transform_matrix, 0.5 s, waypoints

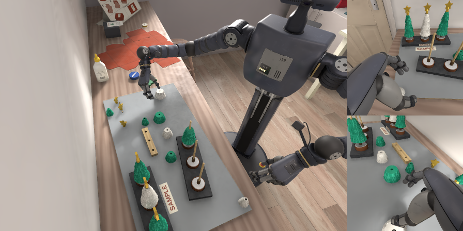R 414 -465 96, -17 49 -86, 95 33 0, 76, tips 15 1 125, 24 92 126, 6 93 126, -9 41 66, -21 39 60. L 519 190 199, -1 -50 -87, -100 9 -4, 56, tips 15 -11 124, 24 -82 126, 7 -82 126, -10 -40 65, -21 -39 60. Base. Camera 986 184 883, -49 -43 -75, -67 74 1
right matrix: -0.279 0.946 -0.168 0.414 0.810 0.326 0.487 -0.465 0.515 0.000 -0.857 0.096; gripper: 0.076; thumb: 0.015 0.001 0.125; index: 0.024 0.092 0.126; middle: 0.006 0.093 0.126; ring: -0.009 0.041 0.066; little: -0.021 0.039 0.060
left matrix: -0.093 -0.996 -0.013 0.519 -0.861 0.087 -0.501 0.190 0.500 -0.035 -0.865 0.199; gripper: 0.056; thumb: 0.015 -0.011 0.124; index: 0.024 -0.082 0.126; middle: 0.007 -0.082 0.126; ring: -0.010 -0.040 0.065; little: -0.021 -0.039 0.060
base: 0.000 0.000 0.000

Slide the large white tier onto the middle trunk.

right matrix: -0.268 0.945 -0.189 0.368 0.773 0.328 0.543 -0.515 0.575 0.000 -0.818 0.078; index: 0.024 0.093 0.126; ring: -0.009 0.041 0.065
left matrix: -0.091 -0.996 -0.013 0.519 -0.861 0.085 -0.501 0.190 0.500 -0.035 -0.866 0.199; little: -0.022 -0.039 0.060
